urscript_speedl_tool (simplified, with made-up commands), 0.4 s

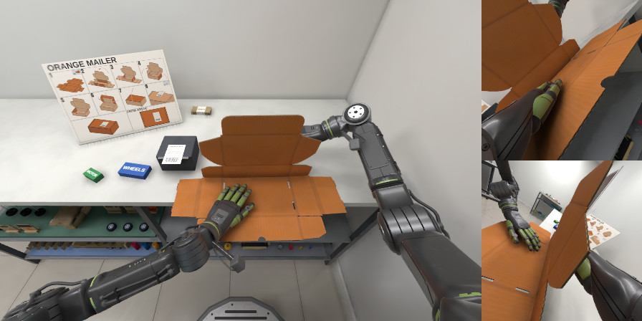R 159 464 444, -32 95 -4, -94 -31 14, 29, tips 55 104 75, 27 142 99, 5 153 102, -18 145 97, -40 123 85. L -19 585 290, 16 93 34, -42 37 -83, 29, tips 55 -104 74, 27 -143 97, 5 -153 102, -18 -144 98, -40 -123 85. Base. Head 0 47. Camera 1337, 0 73 68, 100 0 0

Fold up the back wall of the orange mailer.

right: speedl(in_tool([-0.119, -0.041, 0.035, -0.24, -0.21, 0.22]), a=5)
right: rq_move(176)
right: set_thumb([0.003, 0.001, 0.000])
right: set_index([0.000, 0.000, 0.000])
right: set_middle([0.000, 0.000, 0.000])
right: set_ring([0.000, 0.000, 0.000])
right: set_little([0.000, 0.000, 0.000])
left: speedl(in_tool([-0.001, 0.000, 0.001, 0.00, 0.00, 0.00]), a=5)
left: rq_move(218)
left: set_thumb([0.000, 0.000, 0.000])
left: set_index([0.000, 0.000, 0.000])
left: set_middle([0.000, 0.000, 0.000])
left: set_ring([0.000, 0.000, 0.000])
left: set_little([0.000, 0.000, 0.000])
set_base([0.000, 0.000, 0.000])
set_head([0.00, 0.00])
